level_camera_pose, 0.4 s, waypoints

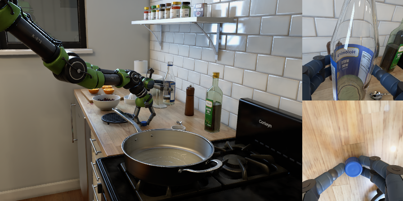R -30 464 1329, 0 100 1, -96 0 -29, 21, tips 0 -20 144, 12 18 146, -12 18 146. L 103 309 1465, 98 19 1, 1 1 -100, 56, tips 0 36 145, 12 -36 146, -12 -37 146. Camera 485, 0 25 97, 100 -1 0
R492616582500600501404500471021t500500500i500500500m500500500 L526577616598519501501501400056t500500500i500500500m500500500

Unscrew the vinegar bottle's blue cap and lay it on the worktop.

R492616582500600500404500471006t500526488i500478491m500478491 L526577616598519501501501400041t500469490i500526494m500527494
